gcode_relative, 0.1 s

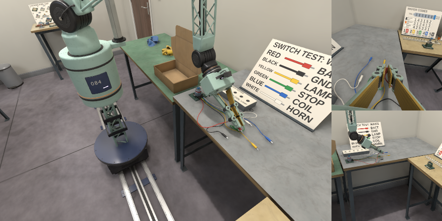R 769 474 72, 80 0 -59, 0 -100 0, 8. Base. Camera 1082 -14 613, -68 31 -67, 47 88 -6

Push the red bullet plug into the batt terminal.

G91 G1 X-8.0 Y8.1 Z8.2 A-0.3 B3.5 C-0.2 S0.1
